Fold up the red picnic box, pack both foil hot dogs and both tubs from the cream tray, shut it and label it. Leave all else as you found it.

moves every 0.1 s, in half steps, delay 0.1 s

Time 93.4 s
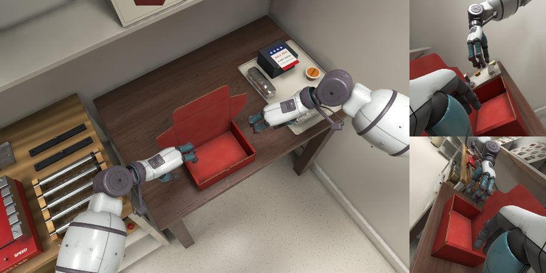C562 R541715371482597517403485483048t521524653i530592654m506592655e663674302 L469724338528593524429537439059t522480653i530402655m506400654e422680201

R546492543495538503500i500501500m500501500 L500524500
R549496540495538503500t500498500i500502500m500501500e521500475
R550496538495538503500i500501500m500501500
R548498536495536503500i500501500m500502500 L500500500
R550498536495536503500m500501500
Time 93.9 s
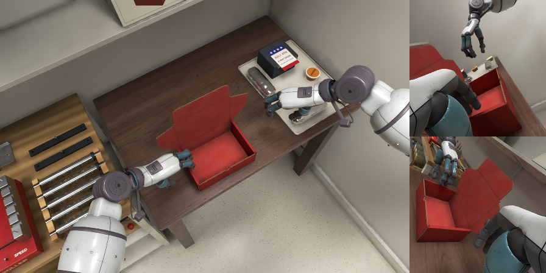C562 R553713383485598516403482519052t521522653i530594654m506594655e669673296 L468729337528593523429536439062t521483653i530401655m506400654e424681200

R553502535495538503500t500499500i500501500m500501500
R553504533495538503500m500501500
R553504533496538501500t500498500i500502500
R553504533496538501500m500501500
R554508531494538500500m500501500e493524471
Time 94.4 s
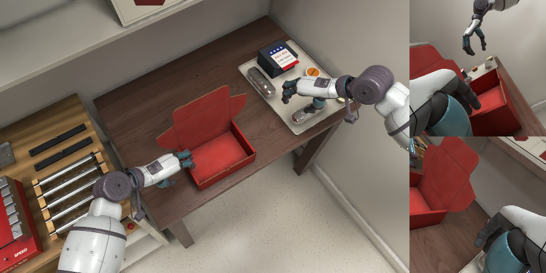C562 R567713392488598516416481551055t521520653i530596654m506596655e673674290 L468729337528593523429536439062t521483653i530401655m506400654e423681200

R554512531494538500500t500499500i500501500m500501500
R552518530495538503500t500498500i500501500m500502500
R549528528496538501500i500501500
R541532523496534501500i500501500
R523524514498522499500
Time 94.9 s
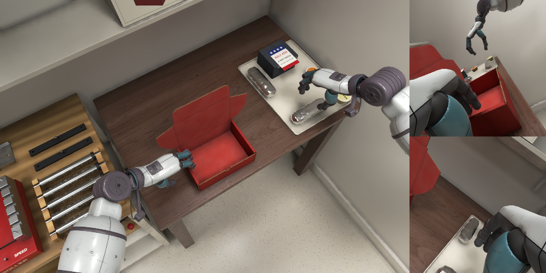C562 R581716400490599514439483578059t521518653i530597654m506598655e670680283 L468730337528593523429536439062t521483653i530401655m506400654e424681200

hold
hold
hold
hold
hold
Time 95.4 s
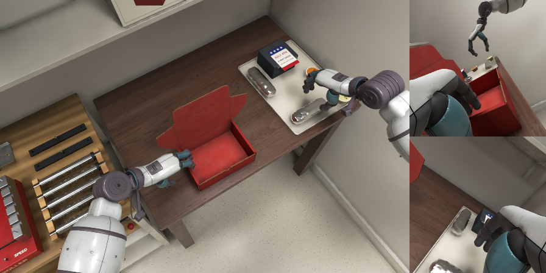C562 R584719402492599514447484583060t521518653i530598654m506598655e668683281 L468729337528593523429536439062t521483653i530401655m506400654e424681200

hold
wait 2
R501532502
R503564505
R503576505
R503566505
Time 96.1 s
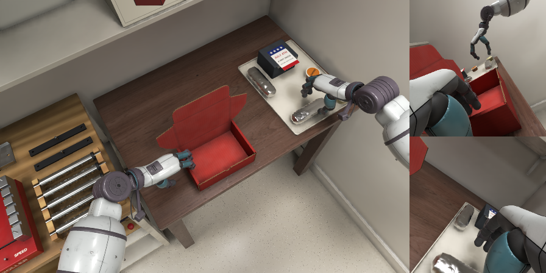C562 R585728402492599513447484583060t521518653i530598654m506598655e667685280 L468730336528593523429536439062t521483653i530401655m506400654e424681200

R503558505500500500500
R502552501
R500546500
R502540501
R502524501
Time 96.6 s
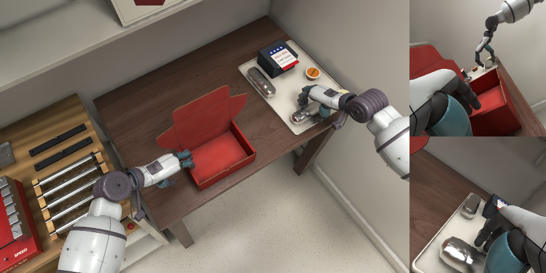C562 R585742403492599513447485583060t521518653i530598654m506598655e663688278 L468729337528593523429536439062t521483653i530401655m506400654e424681200

R500510500
Rt500498501
Rt500501501i500499500m500498500
Rt500504500i500495500m500494499
Rt500507500i500492500m500491500
